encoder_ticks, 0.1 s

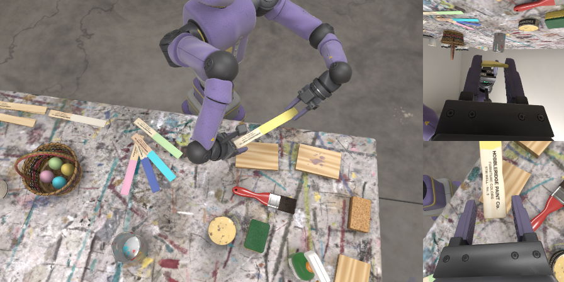R joints 132 -5 138 99 73 95 -155, 361 -172 209, 6 76 -65, 100 -9 0, 44. L joints 64 35 -44 94 -77 83 -45, 382 27 207, -8 -76 -64, 99 -10 0, 28. Torso joints 379. Camera 596 -444 1113, -30 21 -93, 60 80 -1
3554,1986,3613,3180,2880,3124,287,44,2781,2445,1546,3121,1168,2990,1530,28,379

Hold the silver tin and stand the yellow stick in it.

3556,1989,3609,3175,2876,3128,291,44,2781,2445,1547,3121,1168,2990,1530,0,379
